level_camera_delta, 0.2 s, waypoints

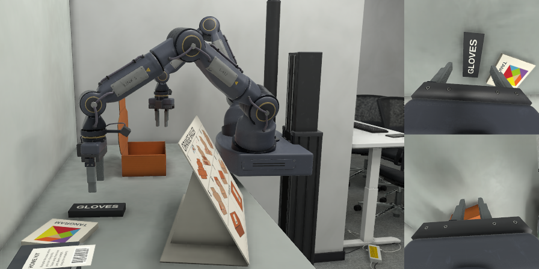R -185 274 1692, 0 100 0, 97 0 -23, 30. L -295 328 991, 1 100 1, 6 1 -100, 90. Base. Camera 422, 0 19 98, 100 -1 0

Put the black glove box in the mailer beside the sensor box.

R500500500500500500500 L500521499500500500500 B500500500
